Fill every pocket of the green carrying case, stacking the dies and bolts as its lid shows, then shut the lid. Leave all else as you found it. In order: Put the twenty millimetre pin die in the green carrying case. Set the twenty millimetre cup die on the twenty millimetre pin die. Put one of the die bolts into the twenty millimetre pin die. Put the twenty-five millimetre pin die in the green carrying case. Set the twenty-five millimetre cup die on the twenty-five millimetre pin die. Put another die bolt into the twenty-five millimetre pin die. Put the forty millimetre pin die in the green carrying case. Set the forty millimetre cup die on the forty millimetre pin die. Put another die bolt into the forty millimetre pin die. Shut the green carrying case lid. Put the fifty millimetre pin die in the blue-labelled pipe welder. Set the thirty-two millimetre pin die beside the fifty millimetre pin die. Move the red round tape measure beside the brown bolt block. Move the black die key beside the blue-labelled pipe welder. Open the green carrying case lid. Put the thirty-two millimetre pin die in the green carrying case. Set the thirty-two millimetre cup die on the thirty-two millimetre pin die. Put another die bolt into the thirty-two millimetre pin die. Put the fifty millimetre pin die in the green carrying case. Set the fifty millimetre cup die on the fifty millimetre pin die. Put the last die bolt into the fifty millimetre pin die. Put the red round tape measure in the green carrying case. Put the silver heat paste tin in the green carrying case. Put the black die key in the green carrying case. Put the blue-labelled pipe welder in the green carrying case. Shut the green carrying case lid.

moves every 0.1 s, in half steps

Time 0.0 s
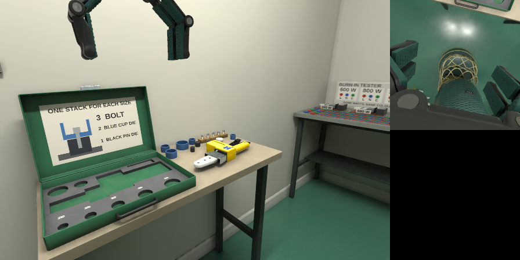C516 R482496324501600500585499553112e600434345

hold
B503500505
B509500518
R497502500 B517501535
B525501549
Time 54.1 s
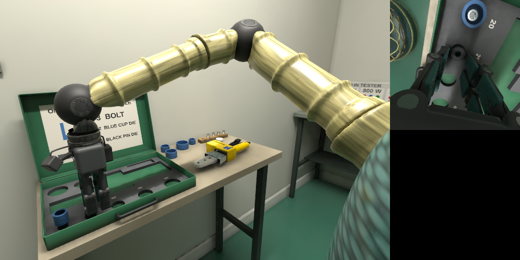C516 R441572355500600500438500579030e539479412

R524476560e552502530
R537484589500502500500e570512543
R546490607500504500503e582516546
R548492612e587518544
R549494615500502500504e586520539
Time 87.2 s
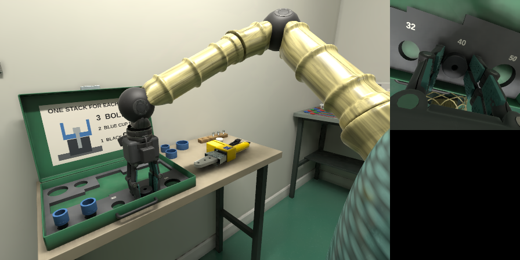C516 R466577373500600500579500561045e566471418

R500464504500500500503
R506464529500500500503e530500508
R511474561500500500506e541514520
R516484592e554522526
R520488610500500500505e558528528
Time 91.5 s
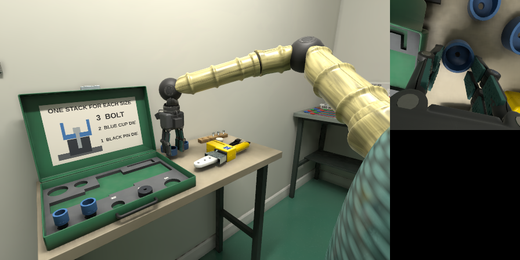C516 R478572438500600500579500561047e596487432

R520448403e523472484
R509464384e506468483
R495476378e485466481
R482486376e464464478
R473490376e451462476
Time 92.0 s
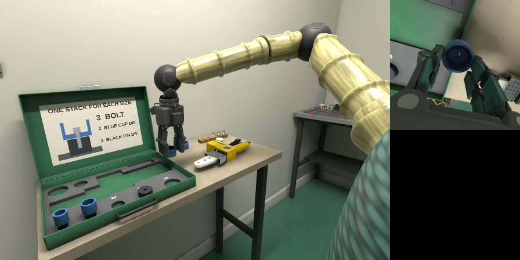C516 R479563408500600501579500561047e595478426

R468494378e440462473
R462496377e430462471
R460500381e424464468
R461506388e424468468
R471522417e440484478
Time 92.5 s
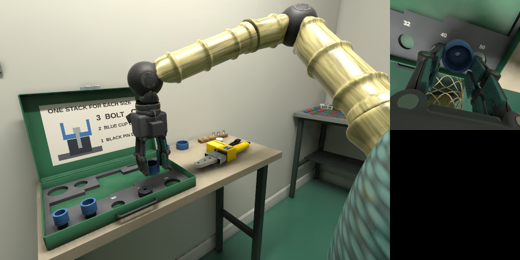C516 R470563376500600501579499561047e576467418

R484532450497500501500
R494524480
R498508495
hold
hold
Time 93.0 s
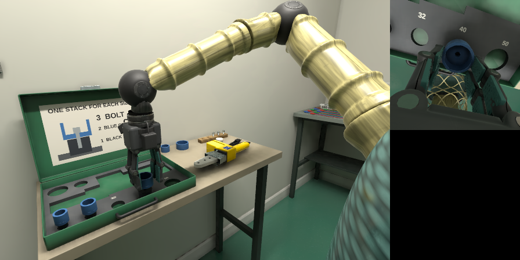C516 R468567370500600500579500561047e571467416

R498510499
R499518497
R501516498
R500510500
hold
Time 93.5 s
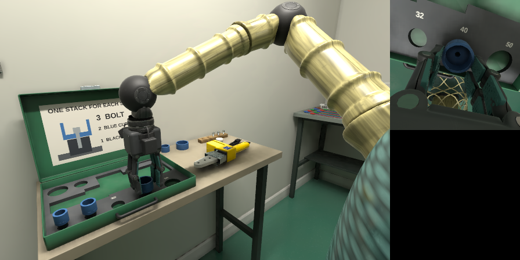C516 R468570369500600500579500561047e569468416

hold
hold
R500500500500500500510
R500500500500500500507
hold
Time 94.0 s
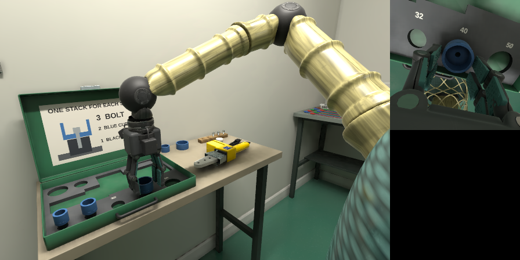C516 R468571370500600500579500561054e569468416

hold
hold
hold
R501480498
R503462504e516494499
R510464525500500500497e533502509
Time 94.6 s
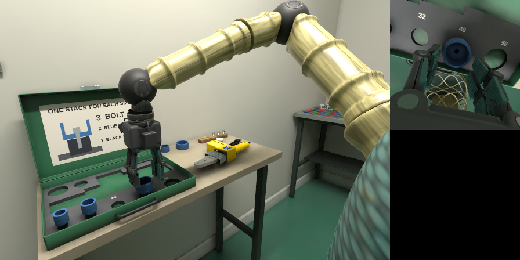C516 R468565370500600500579500561054e571467416

R520478554500500500495e549512519
R533488583e565522527
R539492599500500500497e574530531
R543494605e575534529
R543498605501500498497e572534526
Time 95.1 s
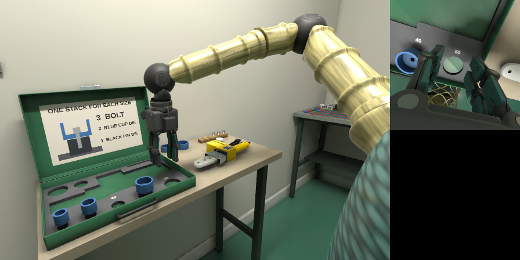C516 R478563395500600499579501561044e589474423

R543498605e568534524
R542498607503500499497e566536521
R543498608e563536517
R543500608503500499497e557534514
R542498607e551532514
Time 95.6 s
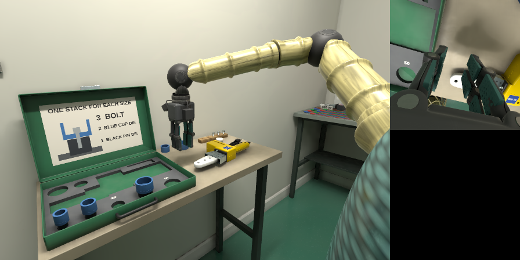C516 R490562424500600499579501561037e607484429

R541500604501500498497e548532512
R543500605e542532509
R542500607503500499497e539530508
R542500607e532528507
R542500607503502499497e529524505
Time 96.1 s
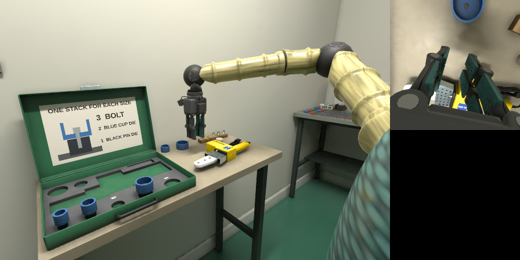C516 R501563453500600499579501561028e618493432

R543500605e522524506
R543500605502500501497e517522506
R542502607e511518505
R542504607503500499497e504518506
R541506604e499516506
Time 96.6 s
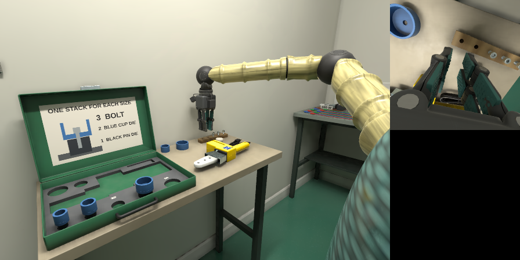C516 R513564482500600499579501561021e623499433

R538506601e495514506
R533510583e492512507
R524512561e493510505
R511508532
R501500507503500499497
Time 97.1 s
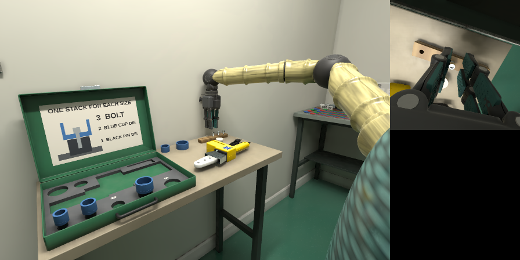C516 R520567499500600499579501561021e622503435

R497498496503500499497
hold
hold
R500498500
hold
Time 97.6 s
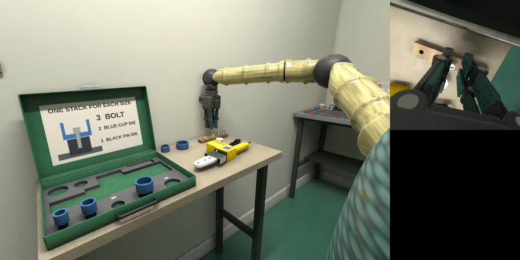C516 R520566499500600500579500561018e622502435

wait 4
R499498497
hold
R499498497
hold
hold
R499514497
R499530497
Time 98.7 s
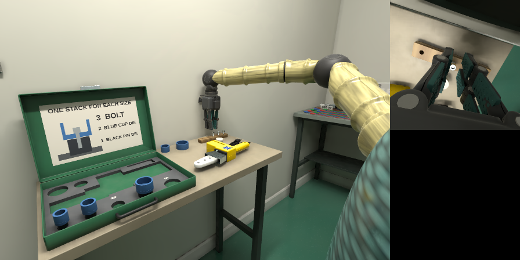C516 R520567499500600500579500561018e622503435

R499532497
R498524499
R500512500
hold
R501498498
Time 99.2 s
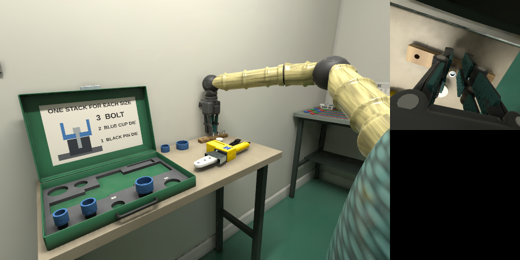C516 R520573499500600500579500561018e621504436

R499498497500500500482
hold
hold
hold
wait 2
R500488500
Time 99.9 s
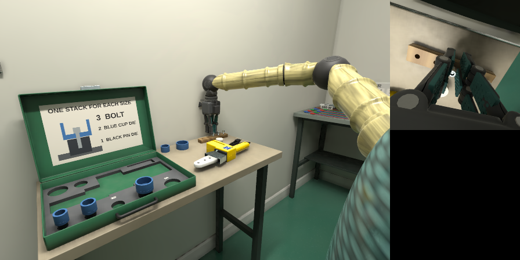C516 R520573499500600500579500561012e621504436

R501480498
R499476497
R498476495
R490468480e502492496
R482458460e503488495
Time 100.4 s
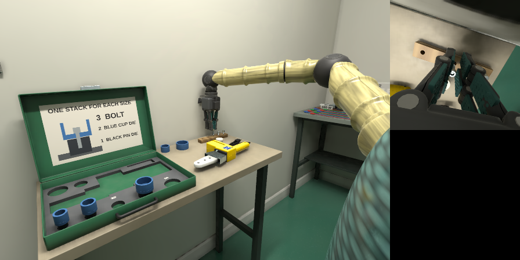C516 R519567497500600500579500561012e622502435

R468456433e502480492
R456462408e498474490
R452472397e493476492
R450480396e490478493
R452486397497500501500e486476493
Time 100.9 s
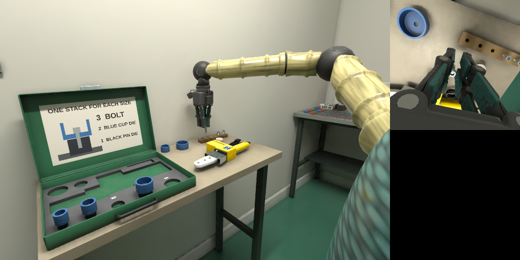C516 R508558474500600501579499561012e621496433

R450488396e479474492
R449488393e475472492
R449490393e470472492
R450494396e464470492
R450496396e461468490
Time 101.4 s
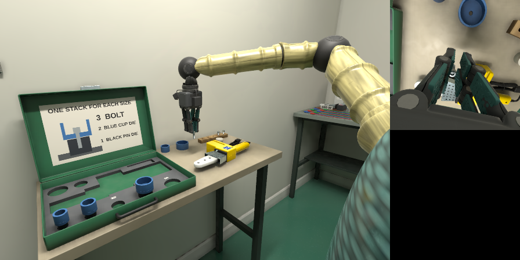C516 R495556445500600501579499561012e614488430

R448494395e456468490
R448496395e452468488
R451498394e447466486
R451498394e443466484
R449498393e440466482
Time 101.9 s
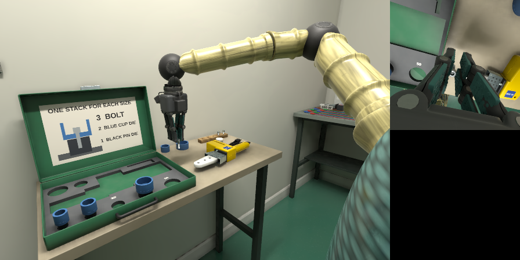C516 R482555417501600501579499561012e600478426

R448498395e437466478
R450500396e433466477
R449500393e431468473
R449504393e427470471
R453508400e428474470
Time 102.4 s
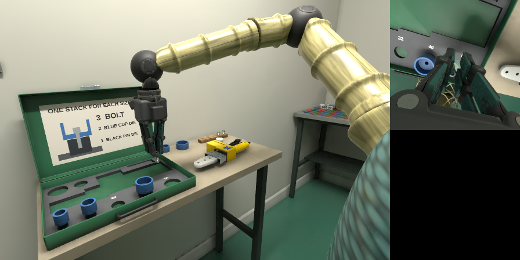C516 R468555389501600501579499561012e581468419

R462516422e440484478
R474522448
R485516475
R495506491
hold
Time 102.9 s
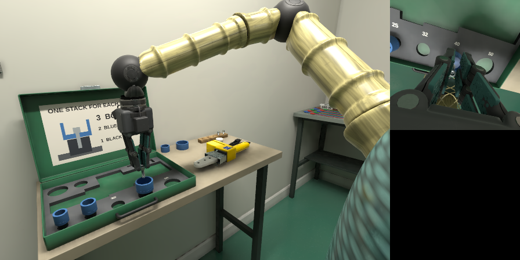C516 R462559376500600500579499561012e570466415

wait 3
R500500500
R499500502
hold
R500500500
hold
hold
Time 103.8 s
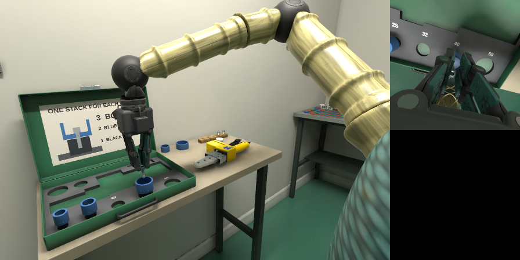C516 R462559377500600500579500561012e571466415

R501502498
R502506496
R502510496
R502510496
R502510496
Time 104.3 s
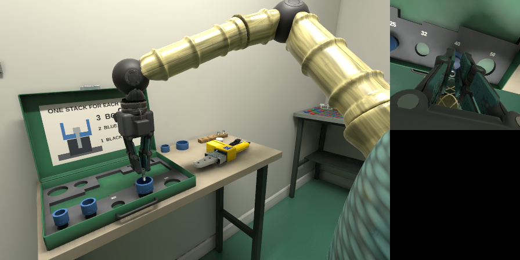C516 R463561376500600500579500561012e570466415

R502510496
R499510497
R499508497
R501508498
R500508500
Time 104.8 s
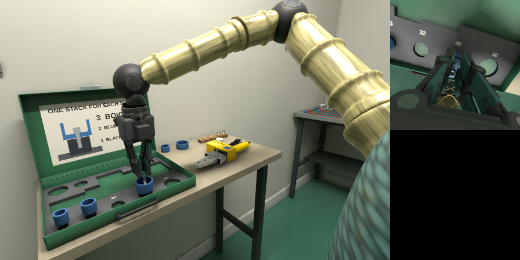C516 R463564375500600500579500561012e569466415

R498510499
R498510499
R500510500e498510508
R502508501e498510508
R500508500
